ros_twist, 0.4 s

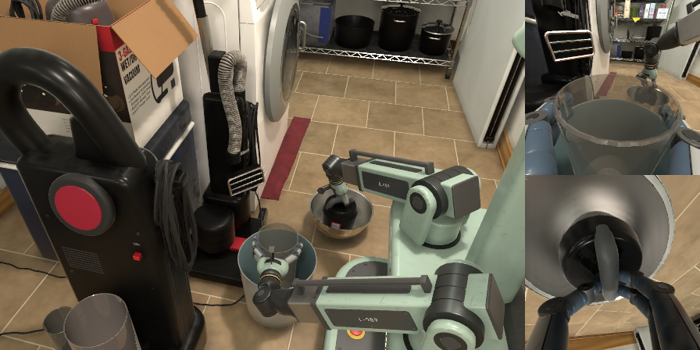R 300 -588 172, -19 -38 -91, 57 -80 21, 17, tips 0 -21 144, 12 13 146, -12 12 146. L 473 -157 314, 12 -98 -17, -99 -12 0, 120, tips 0 74 145, 12 -63 147, -12 -64 147. Camera 289 728 1313, 20 -76 -63, -97 -25 0

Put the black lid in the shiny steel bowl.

right_twist: {linear: {x: 0.000, y: 0.000, z: -0.008}, angular: {x: 0.00, y: 0.00, z: 0.00}}
right_gripper: {position: 0.002}
right_thumb: {thumb_x: 0.000, thumb_y: 0.000, thumb_z: 0.000}
right_index: {index_x: 0.000, index_y: 0.000, index_z: 0.000}
right_middle: {middle_x: 0.000, middle_y: 0.000, middle_z: 0.000}
left_twist: {linear: {x: 0.000, y: -0.001, z: -0.009}, angular: {x: 0.00, y: 0.00, z: 0.00}}
left_gripper: {position: 0.105}
left_thumb: {thumb_x: 0.000, thumb_y: 0.000, thumb_z: 0.000}
left_index: {index_x: 0.000, index_y: 0.000, index_z: 0.000}
left_middle: {middle_x: 0.000, middle_y: 0.000, middle_z: 0.000}
